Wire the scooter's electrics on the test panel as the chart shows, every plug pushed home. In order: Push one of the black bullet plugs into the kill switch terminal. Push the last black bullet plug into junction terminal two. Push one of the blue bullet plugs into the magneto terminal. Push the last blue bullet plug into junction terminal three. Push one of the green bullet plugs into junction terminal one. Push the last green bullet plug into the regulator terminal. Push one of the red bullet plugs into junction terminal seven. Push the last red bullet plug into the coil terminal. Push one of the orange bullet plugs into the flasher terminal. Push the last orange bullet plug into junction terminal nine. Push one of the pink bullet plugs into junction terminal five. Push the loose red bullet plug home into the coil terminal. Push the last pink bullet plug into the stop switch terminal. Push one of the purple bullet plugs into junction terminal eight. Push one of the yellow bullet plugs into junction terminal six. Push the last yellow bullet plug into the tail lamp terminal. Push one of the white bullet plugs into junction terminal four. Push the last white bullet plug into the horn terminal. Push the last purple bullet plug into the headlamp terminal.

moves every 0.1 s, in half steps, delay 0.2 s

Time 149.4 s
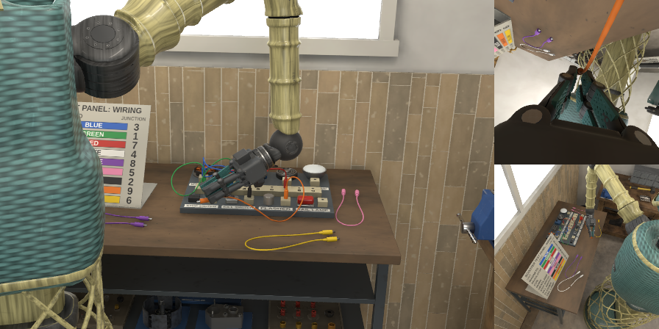C520 R482660639416547473535509407011e515514656

R575482560521550484500e539458423
R569490558518552481500e532468433
R565494557516552477500
R560496556511552475500
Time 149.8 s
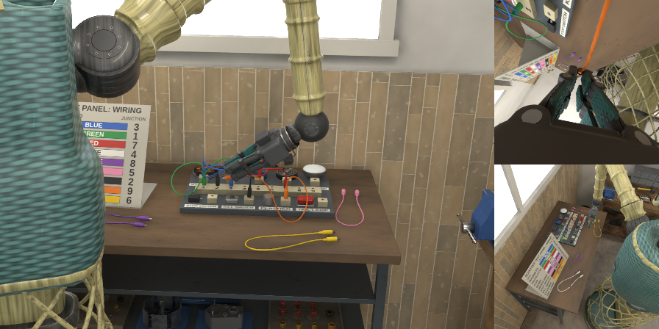C520 R498651650418557512502524403011e520500641

R559496554506552474500
R557496553499552473500
R554496553496552473500e491468477
R554496553491552474500
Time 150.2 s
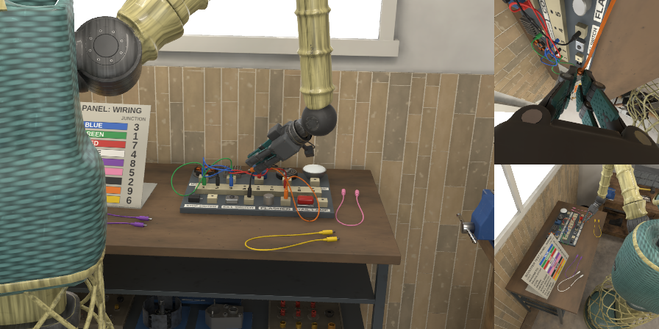C520 R512651662440567544471534410011e524494629

R554496553486552476500
R552496554482550477500
R553498552477550478500
R552502554471548481500
